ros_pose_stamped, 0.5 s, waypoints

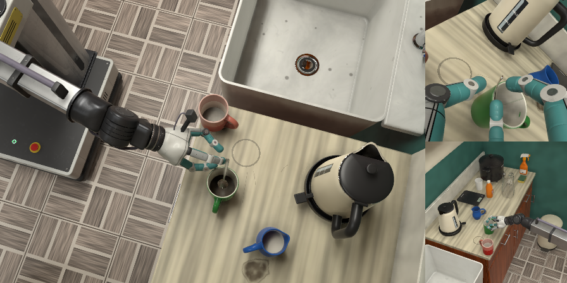R 183 865 133, -7 87 -48, 98 15 14, 28, tips 0 -23 147, 19 11 146, -19 11 146. Camera 378 923 1074, -24 -8 -97, -28 96 -1
pose: {position: {x: 0.1833, y: 0.8650, z: 0.1328}, orientation: {x: -0.534, y: -0.675, z: -0.374, w: 0.345}}
gripper: {position: 0.0284}
thumb: {thumb_x: 0.0000, thumb_y: -0.0225, thumb_z: 0.1467}
index: {index_x: 0.0189, index_y: 0.0113, index_z: 0.1461}
middle: {middle_x: -0.0190, middle_y: 0.0112, middle_z: 0.1461}

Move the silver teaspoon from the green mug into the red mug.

pose: {position: {x: 0.1894, y: 0.8858, z: 0.1254}, orientation: {x: -0.446, y: -0.745, z: -0.405, w: 0.286}}
gripper: {position: 0.0287}
thumb: {thumb_x: 0.0000, thumb_y: -0.0229, thumb_z: 0.1464}
index: {index_x: 0.0192, index_y: 0.0116, index_z: 0.1462}
middle: {middle_x: -0.0192, middle_y: 0.0115, middle_z: 0.1462}
